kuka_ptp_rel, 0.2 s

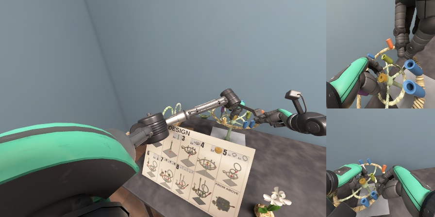R joints 89 11 -91 56 -102 28 -111, 692 112 245, 3 72 -70, 100 -4 0, 0, tips 14 41 124, 23 49 125, 6 50 125, -10 41 60, -21 40 54. L joints 66 29 -51 69 28 -59 27, 724 219 201, 21 14 -97, -98 7 -20, 21, tips 15 -27 124, 24 -64 126, 6 -62 125, -10 -40 65, -21 -39 58. Torso joints 253. Base. Head 48 28. Camera 113 68 607, 53 66 -53, 74 -67 -9

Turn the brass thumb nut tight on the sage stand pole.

R: PTP_REL {A1 -0.04, A2 -0.04, A3 0.04, A4 -0.14, A5 0.14, A6 -0.01, A7 -0.19}
L: PTP_REL {A1 -0.11, A2 0.91, A3 0.34, A4 -0.08, A5 3.58, A6 2.08, A7 -4.81}
L: GRIP(4.7)
L: SET_thumb({thumb_x 2.3, thumb_y -12.3, thumb_z -9.2})
L: SET_index({index_x -0.9, index_y 7.4, index_z -3.3})
L: SET_middle({middle_x -0.3, middle_y 6.1, middle_z -3.6})
L: SET_ring({ring_x 0.0, ring_y 0.0, ring_z -1.3})
L: SET_little({little_x 0.5, little_y 0.2, little_z -1.3})
